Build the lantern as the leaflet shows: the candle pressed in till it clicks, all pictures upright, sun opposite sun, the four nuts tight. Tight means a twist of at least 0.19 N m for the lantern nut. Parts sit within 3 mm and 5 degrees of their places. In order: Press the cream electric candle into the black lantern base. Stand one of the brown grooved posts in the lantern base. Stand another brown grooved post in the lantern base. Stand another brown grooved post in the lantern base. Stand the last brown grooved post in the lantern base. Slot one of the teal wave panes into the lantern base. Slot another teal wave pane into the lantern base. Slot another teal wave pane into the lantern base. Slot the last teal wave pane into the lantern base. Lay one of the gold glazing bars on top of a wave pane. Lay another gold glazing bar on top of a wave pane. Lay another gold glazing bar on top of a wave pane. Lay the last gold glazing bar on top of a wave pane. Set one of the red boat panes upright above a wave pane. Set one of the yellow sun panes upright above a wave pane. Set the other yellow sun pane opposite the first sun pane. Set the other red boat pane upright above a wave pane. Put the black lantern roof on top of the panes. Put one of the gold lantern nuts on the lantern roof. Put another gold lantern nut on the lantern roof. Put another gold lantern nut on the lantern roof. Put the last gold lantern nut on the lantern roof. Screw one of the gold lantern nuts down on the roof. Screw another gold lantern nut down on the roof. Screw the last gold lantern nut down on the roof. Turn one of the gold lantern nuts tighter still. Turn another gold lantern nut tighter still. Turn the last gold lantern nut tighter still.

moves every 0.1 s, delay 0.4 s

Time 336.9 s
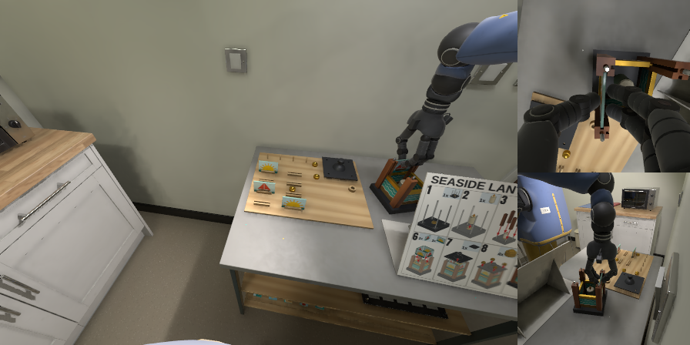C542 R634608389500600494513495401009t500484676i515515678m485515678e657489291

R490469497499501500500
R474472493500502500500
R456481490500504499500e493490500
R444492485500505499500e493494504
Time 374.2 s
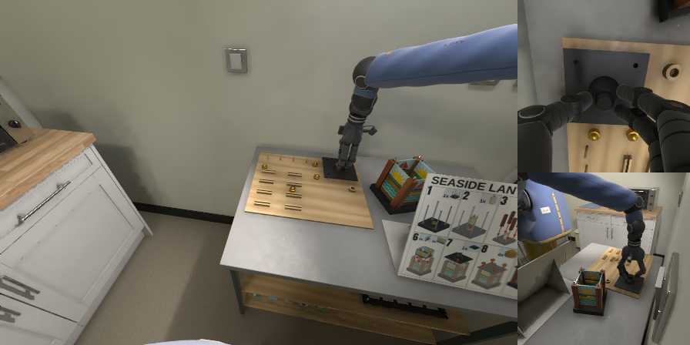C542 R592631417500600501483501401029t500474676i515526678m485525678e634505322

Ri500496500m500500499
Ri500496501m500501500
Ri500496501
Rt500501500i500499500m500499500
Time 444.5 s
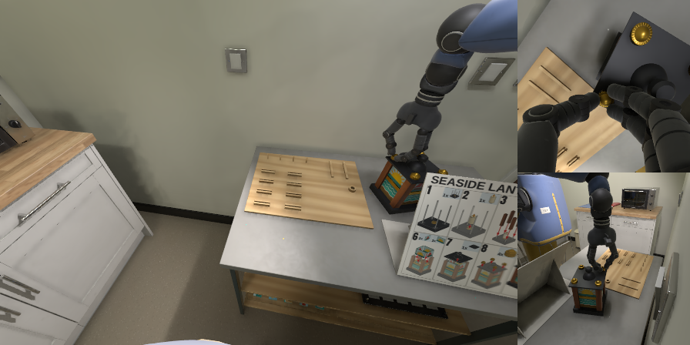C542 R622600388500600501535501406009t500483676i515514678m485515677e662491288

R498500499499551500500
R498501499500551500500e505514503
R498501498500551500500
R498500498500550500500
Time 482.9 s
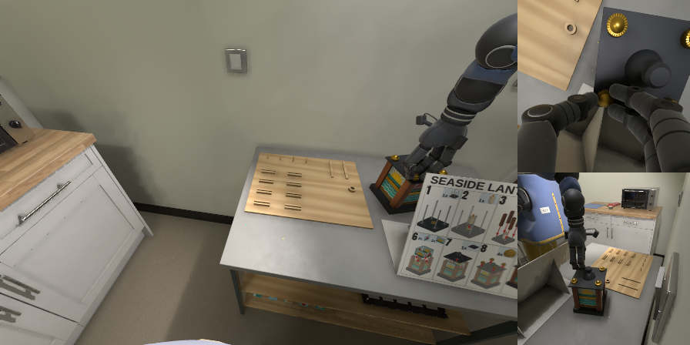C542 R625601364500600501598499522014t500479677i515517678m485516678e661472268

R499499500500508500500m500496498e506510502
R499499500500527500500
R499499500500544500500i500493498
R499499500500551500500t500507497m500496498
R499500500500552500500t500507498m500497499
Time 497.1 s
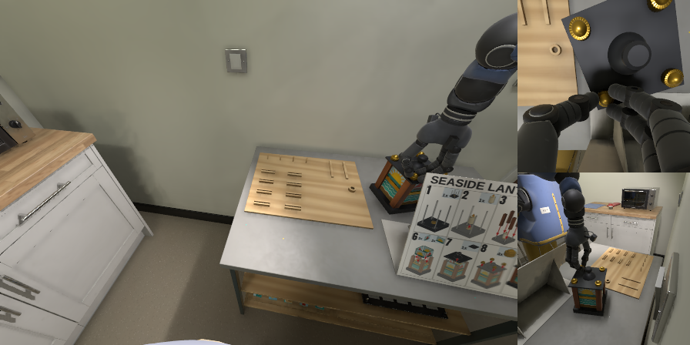C542 R625601364500600501590501457010t500482677i515515678m485514678e664475268

R500500499500550500500
R500500499500549500500t500506498i500497499m500496499e507512501
R500500499500549500500t500505498i500498499m500497499
R499500498499550500500
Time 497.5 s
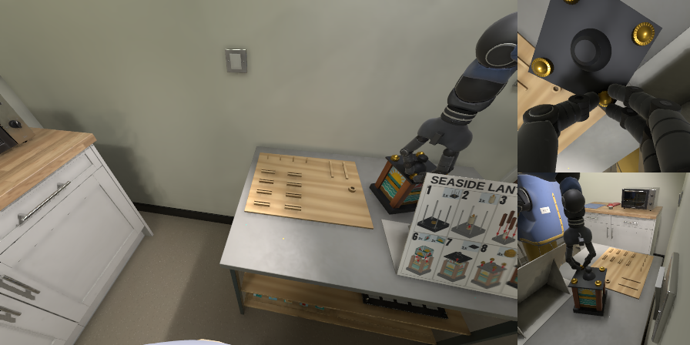C542 R625601364500600501537501407009t500483677i515515678m485513678e667480268

R500500498499550500500e506512502
R500500498500549500500
R499500498500549499500e505510501
R499500498499550500500
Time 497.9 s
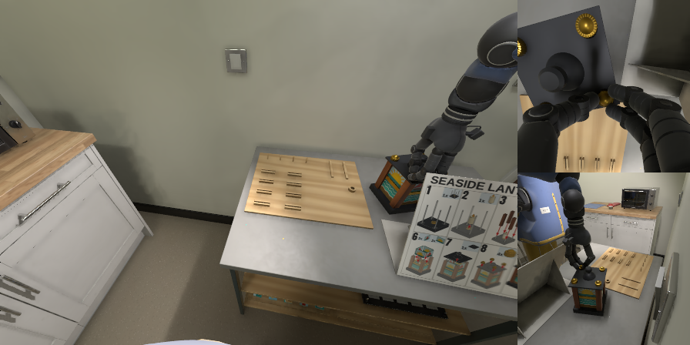C542 R626601364500600501467501406010t500482677i515515678m485514678e670485268

R499499498499550500500e504510503
R499500498500549500500
R498500498500549499500e504509502
R498500498500549500500
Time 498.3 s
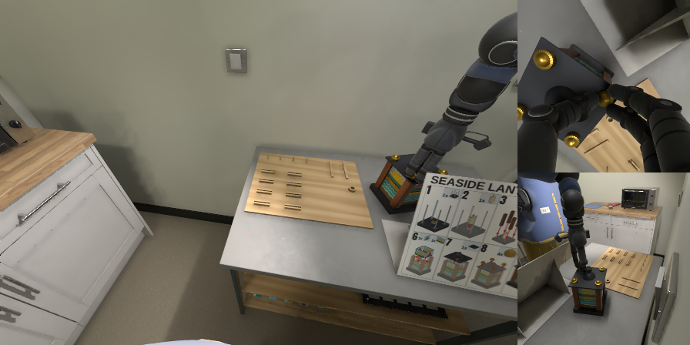C542 R626601364500600501413500451010t500482677i515515678m485514678e672489268

R498500498500549500500e504509501
R498500498500550500500
R497499498500542500500
R498500499500523500500
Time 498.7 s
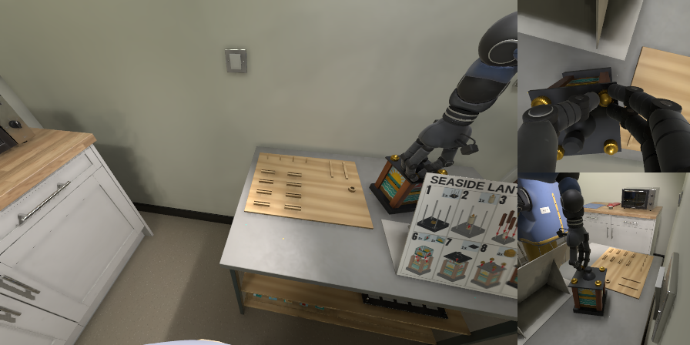C542 R626601364500600502404500529010t500483676i515515678m485514678e674492268

hold
R498499499500501500500
hold
hold
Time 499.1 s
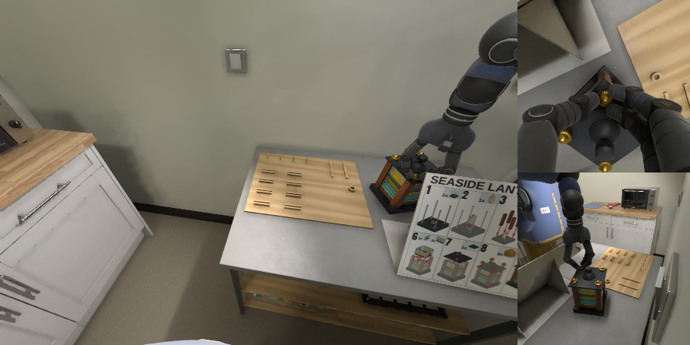C542 R626601363501600502428499569009t500483676i515515678m485514678e675495268

Rt500503499i500499499m500497499e497495501
R498498499500496500500t500501500i500499500m500499500e494487499
R498497500500480500500t500499500i500501500m500501500e492483499
R498498500500463500500t500497500i500503500m500503500
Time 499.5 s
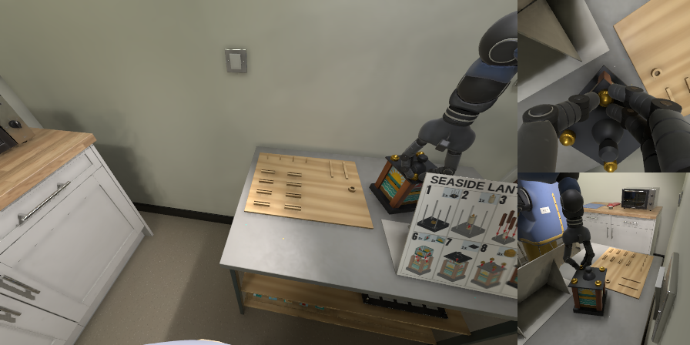C542 R626601363501600502429499570009t500483676i515515678m485514678e675495268

R499498500500455500500t500496500i500504500m500504500e495491500
R499499500500454500500t500495500i500506500m500507500
R499498500500454500500t500495500m500507500
R499498500500453500500t500498500m500505500
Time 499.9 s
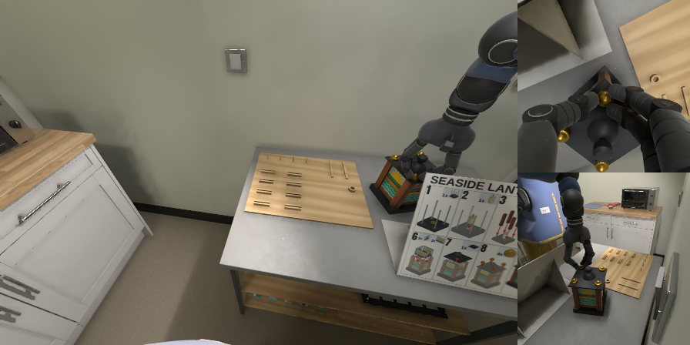C542 R626601364500600501413500549012t500481677i515516678m485515678e672489268

R499498500500451500500m500502500
R499499500500451500500
R498499500500451500500m500499500
R498498500500450500500e495493501
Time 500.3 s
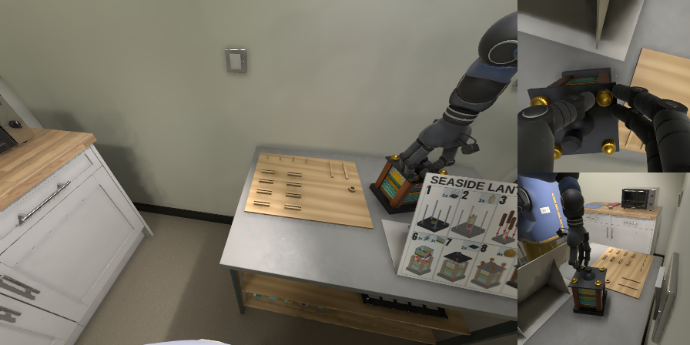C542 R626601364500600501403500475024t500475677i515522678m485523678e671486267

R498498500501450500500
R498498499501451500500e494491500
R498499499500451500500
R498498500500451499500
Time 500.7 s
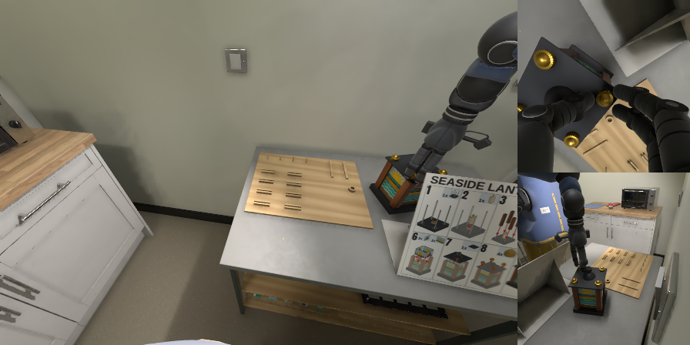C542 R626601364500600500444500417024t500476677i515522678m485523678e669484268

R498498500500450500500e494491501
R498499499500449500500
R498499498501448500500e493490500
R498498499501448500500
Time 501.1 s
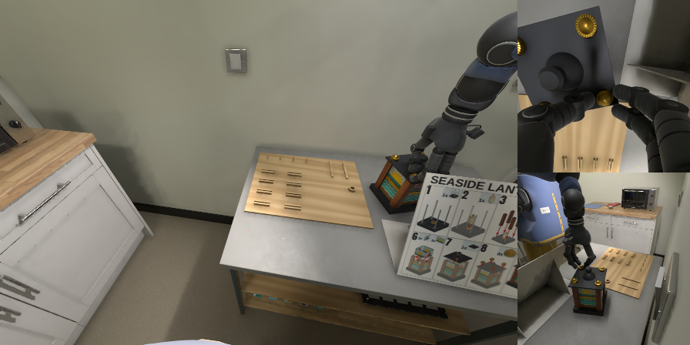C542 R626601364500600500503500400023t500476677i515522678m485522678e666479268

R498497499500449500500
R498498499500449500500e491490502
R499499499500449500500
R498500498500448500500
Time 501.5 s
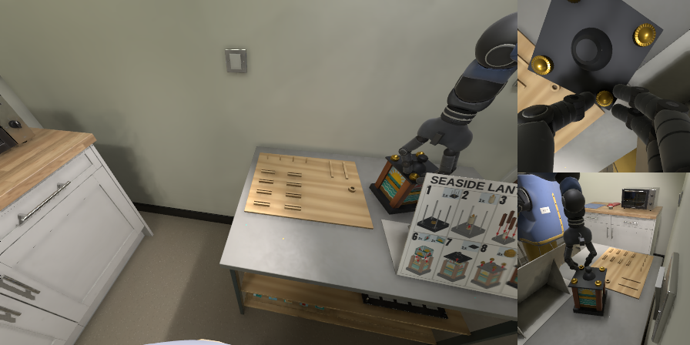C542 R625601364500600501571500429023t500476677i515522678m485522678e663474268

R498501498500453500500e493492501
R499500499501471500500
hold
R499499499500499500500
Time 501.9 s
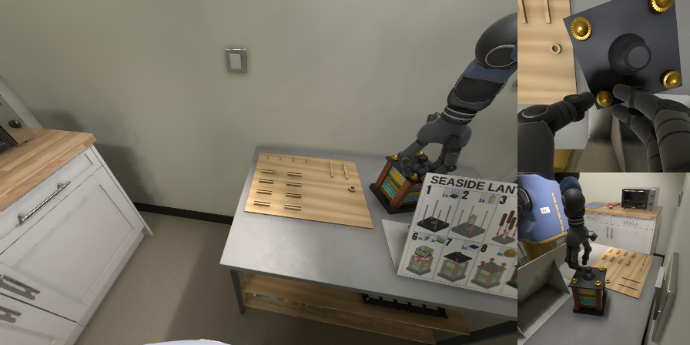C542 R625601364500600500600500496023t500476677i515522678m485522678e659469268

hold
Rt500505500i500496500m500495500
hold
R499498499t500505500i500496500m500495500
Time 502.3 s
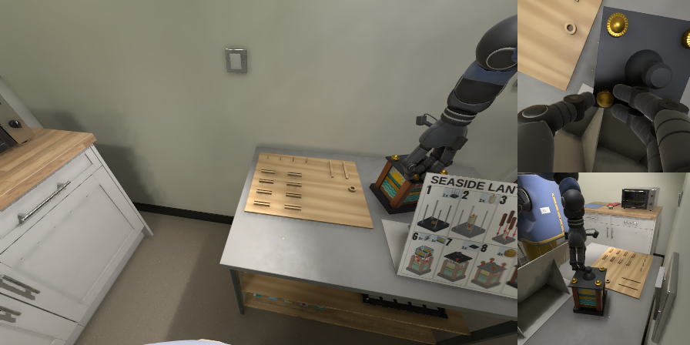C542 R625602364500600501598500522023t500476677i515522678m485522678e657468268

Rt500502500i500496500m500495500
Rt500500499i500496501m500495500
Ri500496501m500499500
Rt500504499i500499499m500498499
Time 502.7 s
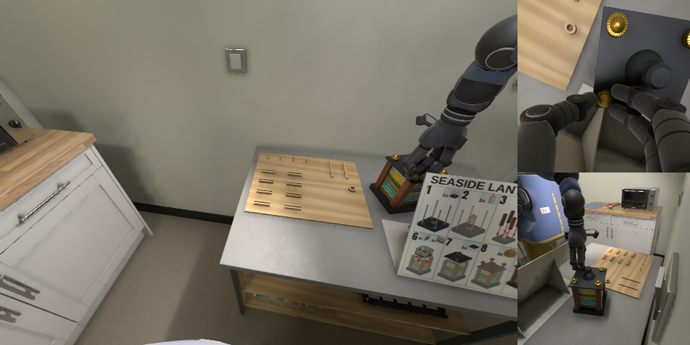C542 R625601364500600501598500522016t500480677i515518678m485518678e657468268

Rt500508498i500497498m500496498
Rt500510497i500496497m500494497
Rt500507498m500496498
R499499499500505500500t500507498m500496499e505507502
R499499500500523500500e521527501
R499499500500541500500t500505498i500497499m500497499
R500500500500550500500t500503499i500498500m500497499
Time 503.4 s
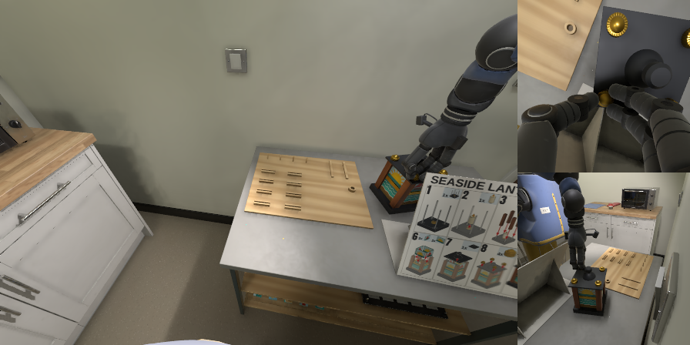C542 R625601364500600501598500522011t500482676i515516677m485514677e657468268

R499500500500552499500i500499500
R499500500500552499500m500498500
R500500500500551500500
R500500500500550500500e508513501
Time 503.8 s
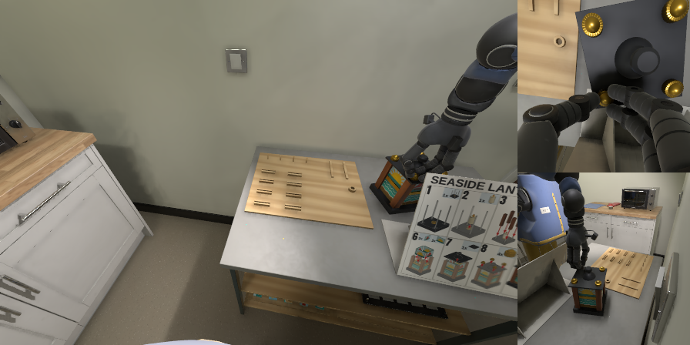C542 R625601364500600501596500473009t500483676i515514677m485514677e664476268

R500500500500550500500
R500500499500550500500
R500500499500550500500e506512502
R500500499499550500500
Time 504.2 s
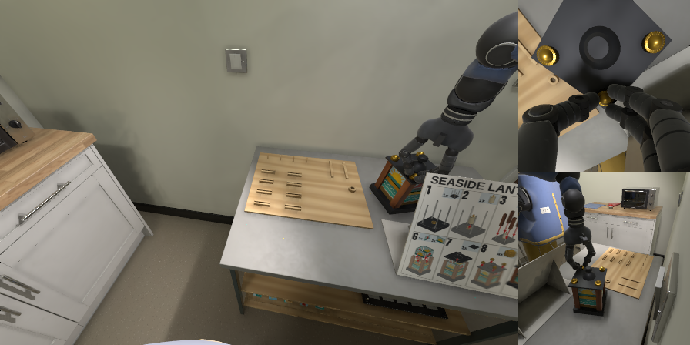C542 R625601364500600501546501411009t500483676i515514677m485513678e668482268

R500500499499550500500e505510502
R500500498500550500500
R500500498500550500500
R499500498500550500500e505511502
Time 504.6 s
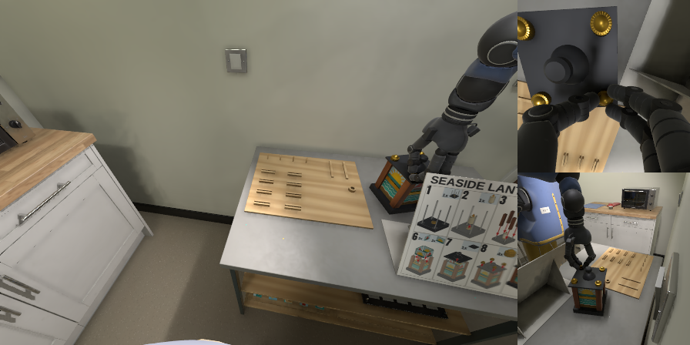C542 R626601364500600501485501401009t500483676i515514677m485514678e670486268

R499501498499550500500
R499501498499550500500e503509502
R499501498500550500500
R498500499500550499500
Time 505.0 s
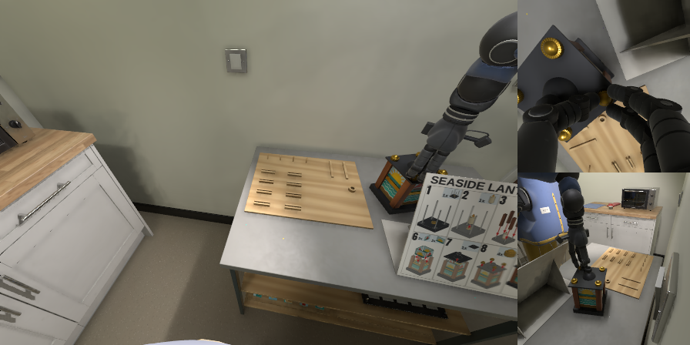C542 R626601364500600502418501443009t500483676i515514677m485515678e673490268

R498501498499550500500e504509503
R498501498499550500500
R498500498500550500500
R498501499500543500500e503509501
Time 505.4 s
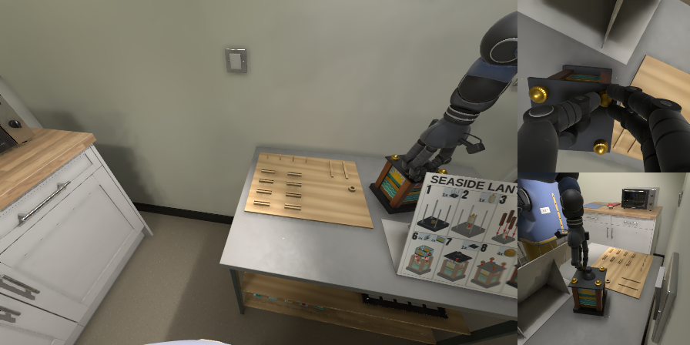C542 R626601364500600501401500511007t500484676i515513676m485515678e674493268

R498501500500525500500
Rt500503499i500502501m500495498
hold
hold
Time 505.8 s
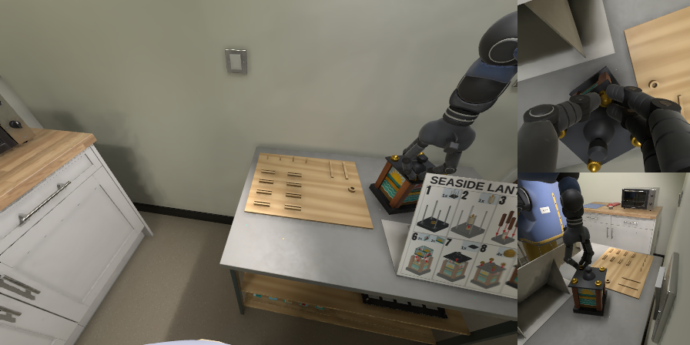C542 R626601363500600501423499564006t500485676i515511676m485516678e676496268

Rt500502500i500502501m500497499
Rt500501500i500501500m500499500
Rt500499500m500501500
Rt500497500i500503500m500503500
Rt500496500i500505500m500504500
Rt500494500i500508501m500506500
Rt500493501i500511503m500506500
Rt500496501i500514504
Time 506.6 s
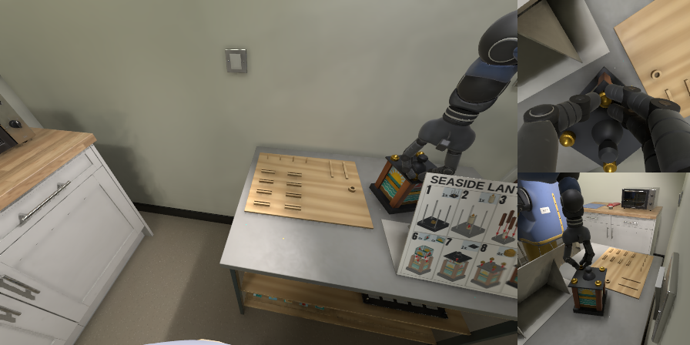C542 R626601363500600501428500570009t500483676i515511675m485518678e676496269

R499496501i500514504m500501500
R498490500i500504501e495487497
R498482499500497500500i500499500m500499500e492478495
R499474499500491500500i500497500e495485495
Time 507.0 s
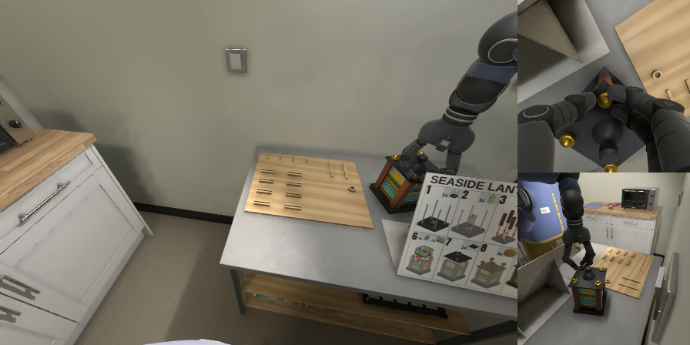C542 R626601363500600501429500570023t500476676i515520677m485523678e675496269

R503473499500482499500e499493494
R506479500500469500500e499494495
R508484501500459500500e498492496
R508488502500455500500e497491497
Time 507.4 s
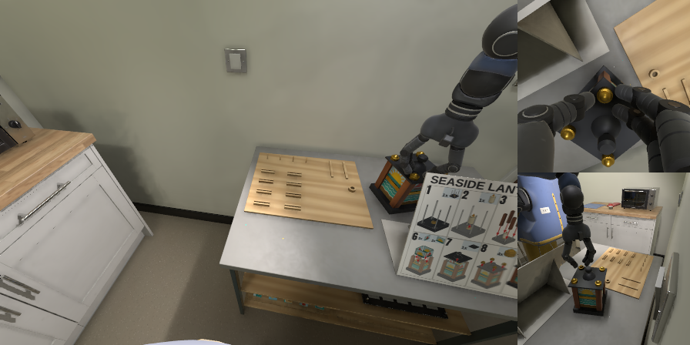C542 R626595363500600501425500566025t500476677i515524678m485523678e673489267

R508491501500454499500e496492497
R508493501500453499500e496493498
R508494501500453499500e497494498
R508495501500453500500e498494498
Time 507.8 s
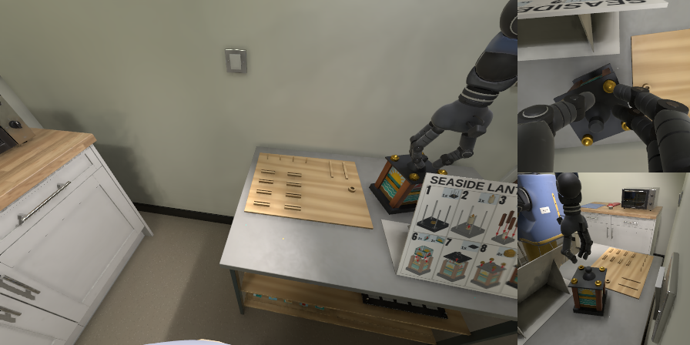C542 R630588364500600501401500510024t500476677i515523678m485523678e672486264

R508496501500454500500e497494498
R508496501500454500500e497494498
R508498501500454499500e497495499
R508497501500453499500e497495499
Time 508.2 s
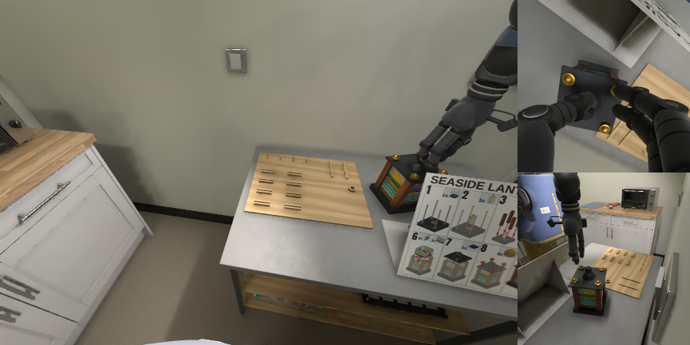C542 R633587364500600501412501452024t500476677i515523678m485523678e670482263

R508498501500453500500e497495499
R508499501500452500500e497494499
R508501500500451500500e497494499
R508500501500451500500e496494499
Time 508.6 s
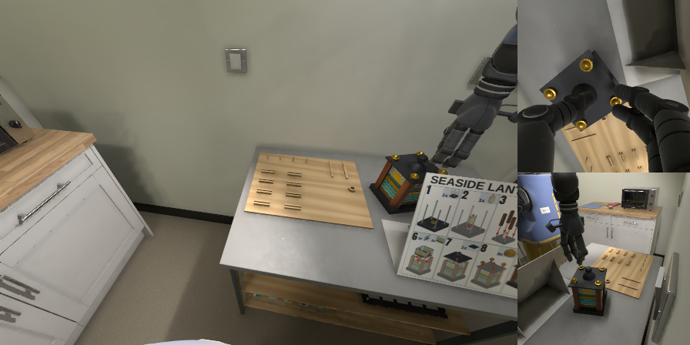C542 R637586365500600501461501408024t500476677i515523678m485523678e669479262

R508501501501452500500e496495500
R509502501501452500500e496495500
R509503501500451500500e496495501
R508504501500451500500e496495503
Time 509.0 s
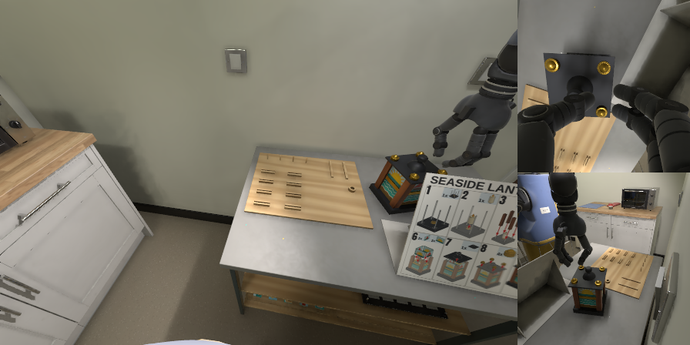C542 R641586366500600500530500405024t500476677i515523678m485523678e667475261

R508507501500453499500e500500503
R507509500501457499500e510516503
R506511500500464500500e519530502
R505512499500476500500e518530503
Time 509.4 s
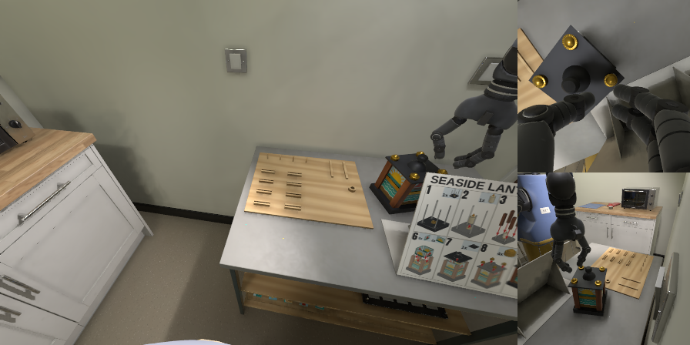C542 R645588367500600500585500447024t500476677i515523678m485523678e664472261

R502511500500487500500
R499505499500494500500
hold
hold
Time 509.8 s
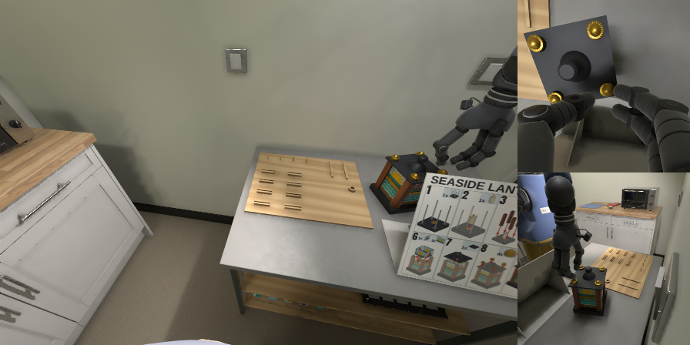C542 R649593367500600501600500496024t500476677i515522678m485523678e669480262

hold
R499505500
R499510500
R499513500
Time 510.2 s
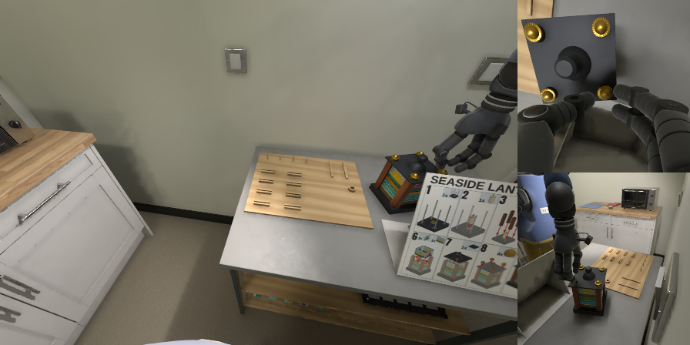C542 R649595367500600500600500502024t500476677i515522678m485523678e670481262

R498511499
R498506499
hold
hold
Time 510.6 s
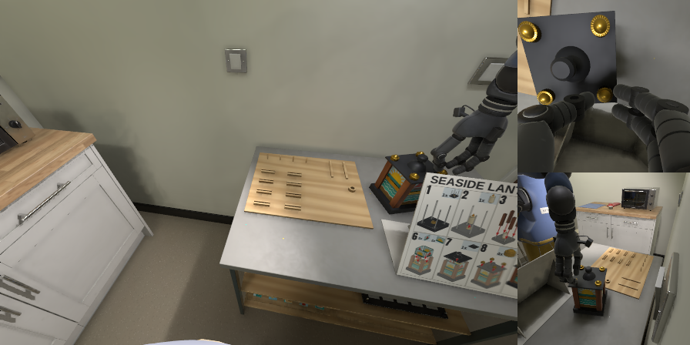C542 R649599367500600500600500501024t500476677i515522678m485523678e671483263

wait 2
R499499500t500505500i500495500m500495500
hold
Rt500505500i500495500m500495500
Rt500500499i500495500m500495500
Ri500498500m500495500
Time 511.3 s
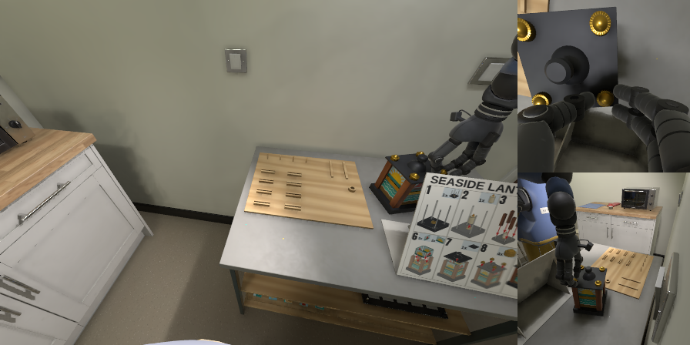C542 R649601367500600500600500501024t500476677i515522678m485523678e671484263

Rt500504499i500498499m500499499
Rt500509498i500496498m500498498
Rt500512496i500494497m500495497
R499499499500512499500t500511496i500493497m500494498
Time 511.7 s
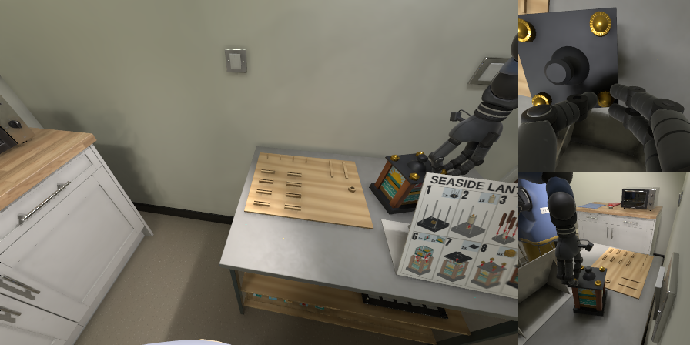C542 R649601367500600500600500501016t500479677i515517679m485517679e671484264

R499499500500531499500
R499499500500545500500e507512501
R500500499500551500500t500506498i500496499m500497499
R500500499500552500500t500502500i500499500m500499500
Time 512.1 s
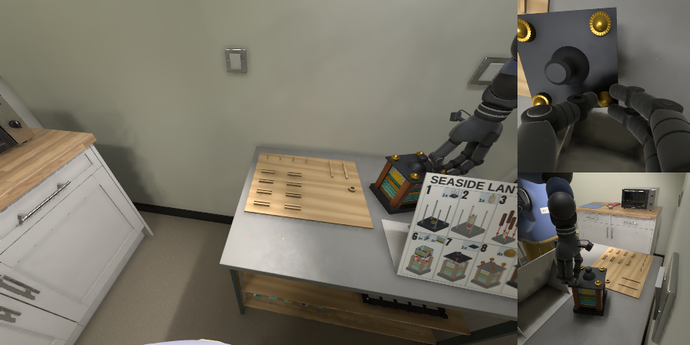C542 R649601367500600500600500495012t500481676i515516678m485515677e672485264

R500501499500552500500e506513501
R500501499500551500500
R500501499500551500500
R500501499500552500500e506513501
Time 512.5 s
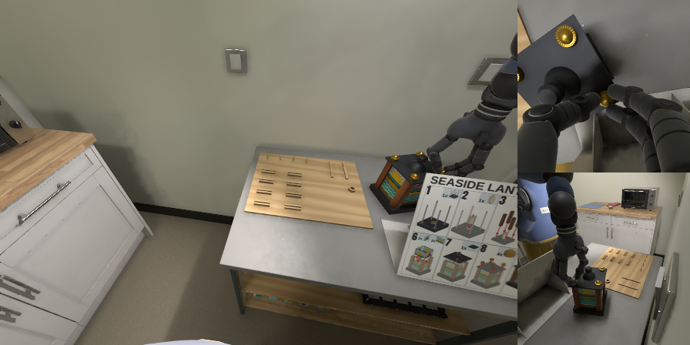C542 R649601368500600501580500440008t500484675i515514677m485514677e674490264

R500501499500552500500
R500501498499552500500
R500501498499551500500e504511502
R499501498500550500500
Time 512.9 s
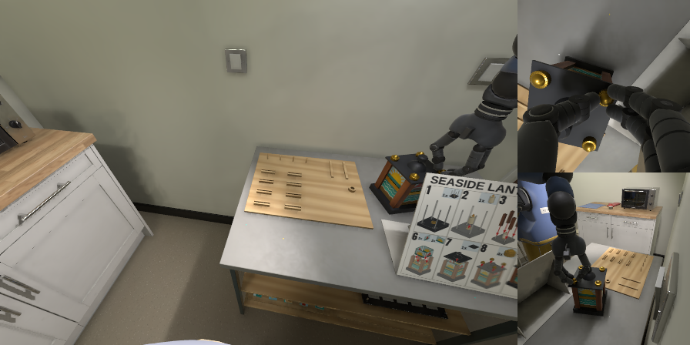C542 R649600368500600501510501400008t500483676i515514677m485515677e677494263

R499500498500550500500
R499501498500550500500e504510502
R499501498499550500500
R498501498499549500500t500504499i500499500m500498500
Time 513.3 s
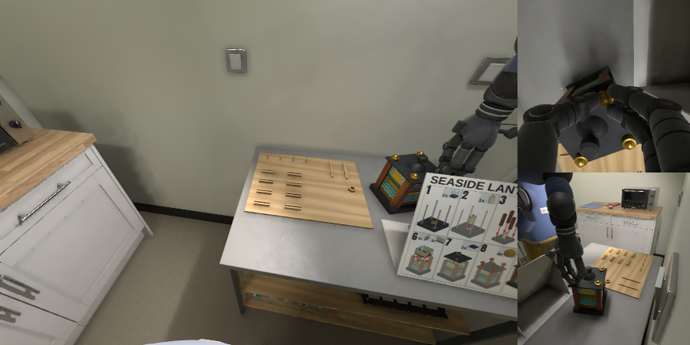C542 R650600368500600501448501415008t500484676i515514677m485515677e678497263

R498501498500549500500e503510501
R498501498500549500500
R498501498500548500500e503508501
R498501498500547500500
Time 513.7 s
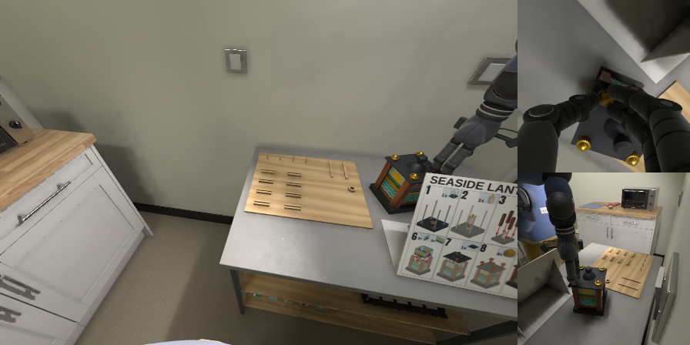C542 R650601368500600501405500470008t500483676i515514677m485515677e680501263

R497501498500546500500e499497500
R497501498500546500500e497494500
R497500499500545500500
R497501499500546501500e502507502
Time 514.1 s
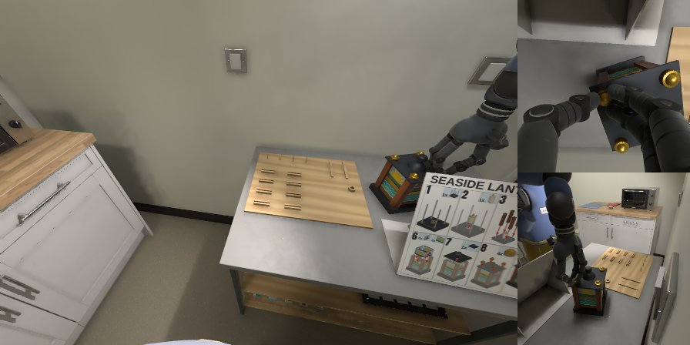C542 R650601367501600501408500538008t500484676i515514677m485514677e681503263

R498501499500548501500
R497501499500549500500e503508501
R497501499500547500500e498496501
R497501500500546500500e497493501
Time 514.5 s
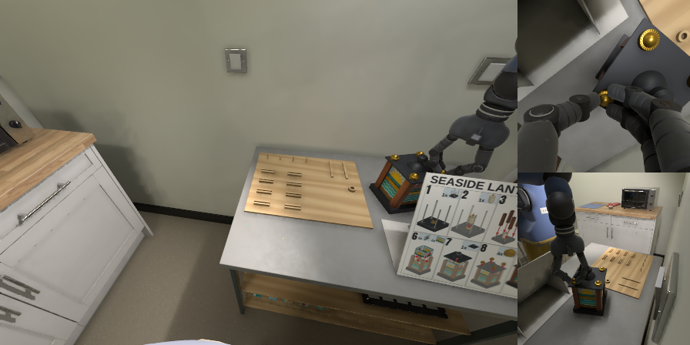C542 R650600367501600501458499591008t500484676i515514677m485514677e680501263

R497501500500534500500
R498501500500517500500
hold
hold
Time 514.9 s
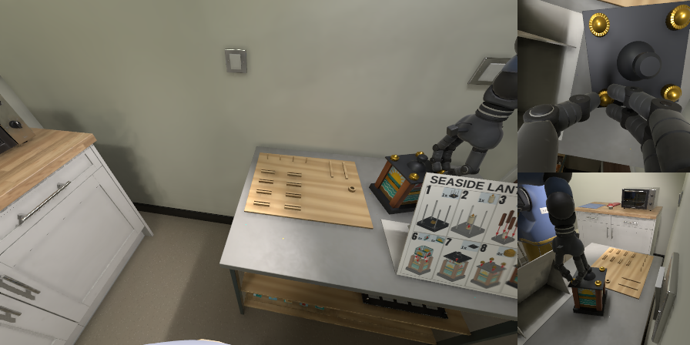C542 R649601367501600501525499597008t500484676i515514677m485514678e679500264

hold
R499500499t500502499m500499499e500499499
R499499499501497500500t500499500i500501500m500501500e497491498
R499499500501482500500t500498500i500502500m500502500e494486498
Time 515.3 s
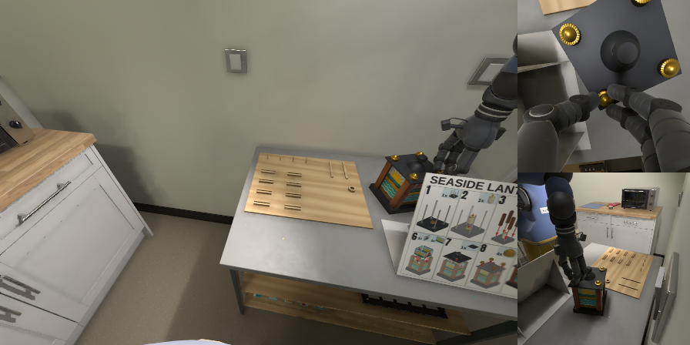C542 R649601367501600500539499592008t500484676i515514677m485514678e680501264

R499499499500466500500t500497500i500503500m500503500
R499499499500457500500t500496500i500504500m500504500e497493500
R499500499500454500500t500495500i500506500m500506500
R499499499500452500500t500495500i500505501m500507501e497493500
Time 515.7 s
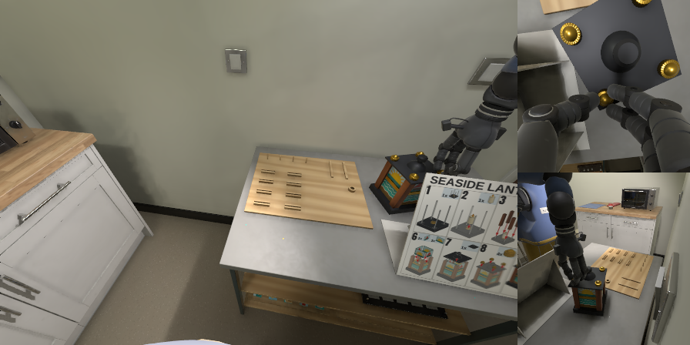C542 R649600367501600501530499595010t500482676i515515677m485515677e678497263

R499498499500451500500t500497500m500504501
R500497500500451500500t500499500i500502501e496493501
R498499500500452500500i500504501
R498499500500453499500
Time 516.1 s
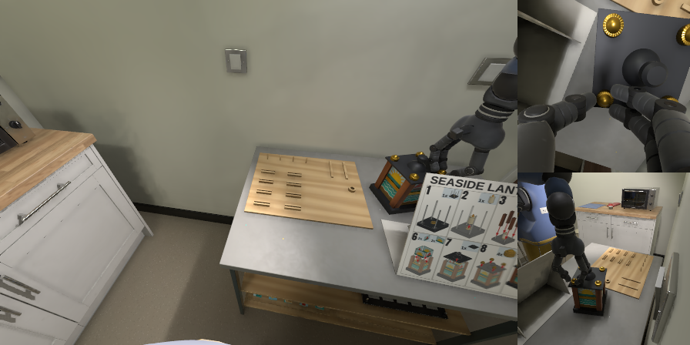C542 R649601367500600501465499594022t500477676i515520677m485521678e676493263

R499498500501454499500i500501500
R499498500500453500500
R498499500500450500500m500504501
R498499501500449500500m500504500e495494504
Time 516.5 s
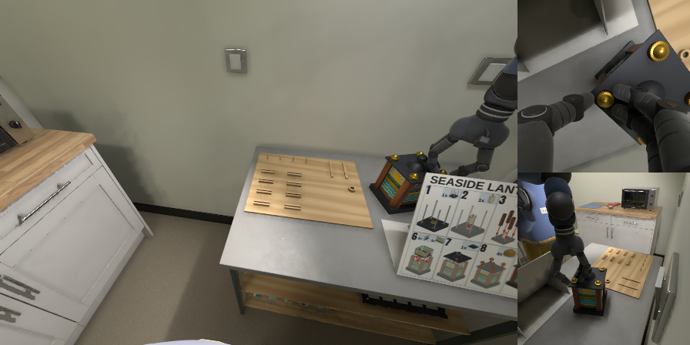C542 R650601367500600501409500542023t500475676i515523678m485519678e675490263

R498498501500449499500m500501500
R499498500500449499500e493490503
R499498499500449500500
R499499499500449500500e493490502
